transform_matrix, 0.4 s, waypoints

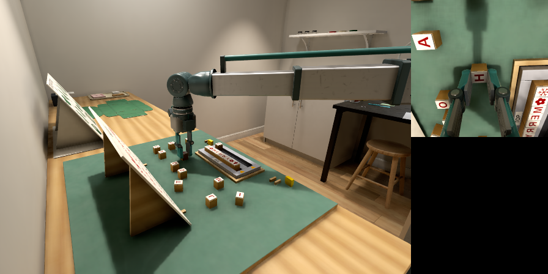R 593 -640 42, 0 0 -100, -100 0 0, 21. Base. Camera 899 -44 370, -51 -77 -38, -83 55 -1
matrix: 0.002 -1.000 0.000 0.593 -1.000 -0.002 0.002 -0.640 -0.002 0.000 -1.000 0.042; gripper: 0.021
base: 0.000 0.000 0.000

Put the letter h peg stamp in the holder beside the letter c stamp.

matrix: 0.002 -1.000 0.001 0.529 -1.000 -0.002 0.002 -0.617 -0.002 -0.001 -1.000 0.088; gripper: 0.012
